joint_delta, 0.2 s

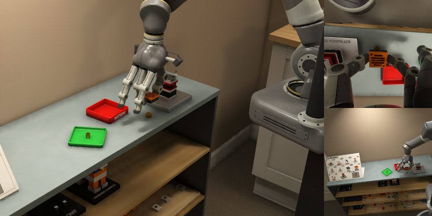R joints -20 21 29 113 -26 56 -62, 401 348 75, 0 4 -100, -20 98 4, 38, tips 0 -32 176, 30 100 174, 0 29 178, -30 101 173. Torso joints 663. Camera -645 1317 757, 64 -63 -45, -68 -73 6

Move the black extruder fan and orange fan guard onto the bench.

R493519493508495470520485t500504499i500501499m500492498r500500500
